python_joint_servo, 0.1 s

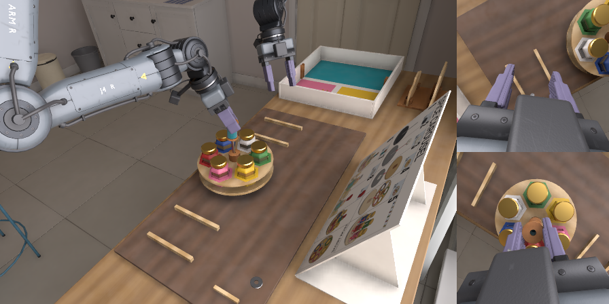R joints 11 38 -84 126 2 -73 41, 203 -21 947, 28 25 -93, 69 -72 2, 31. L joints -31 61 -30 134 -16 -46 43, 224 207 952, 33 -26 -91, -62 -79 0, 56. Torso joints 611. Base. Camera 631 -571 1402, -50 61 -62, 82 57 -10
right.servo_j([0.198, 0.663, -1.462, 2.201, 0.037, -1.282, 0.717])
right.gripper.move(0.031)
left.servo_j([-0.546, 1.062, -0.518, 2.331, -0.283, -0.804, 0.754])
left.gripper.move(0.056)
torso.move(0.611)
base.move(0.000, 0.000, 0.000)

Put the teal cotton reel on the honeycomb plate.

right.servo_j([0.243, 0.676, -1.508, 2.198, 0.015, -1.263, 0.780])
right.gripper.move(0.016)
left.servo_j([-0.546, 1.064, -0.518, 2.333, -0.285, -0.805, 0.757])
